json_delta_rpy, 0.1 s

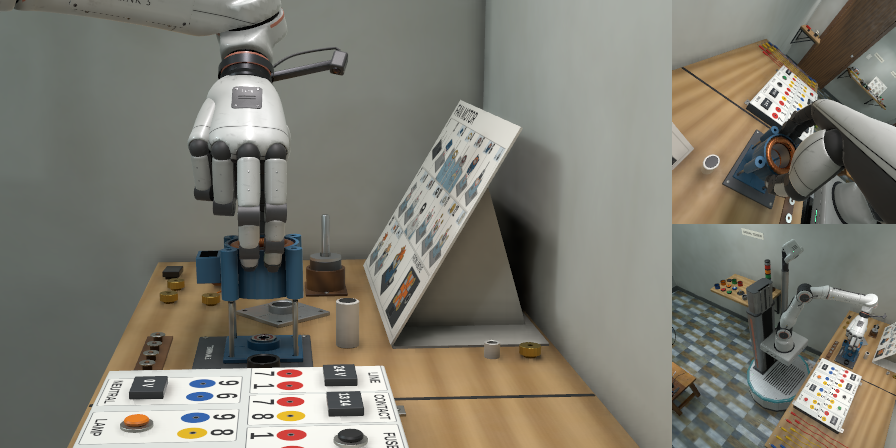R 545 143 137, -2 -1 -100, 9 -100 1, 74, tips 22 18 177, 34 114 178, 9 114 178, -14 60 79, -31 59 72. Base. Camera 672 -1046 390, -4 98 -19, 100 4 0

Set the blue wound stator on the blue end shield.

{"arm": {"position": {"x": -0.6, "y": -0.4, "z": -10.1}, "grip": 0.44}}
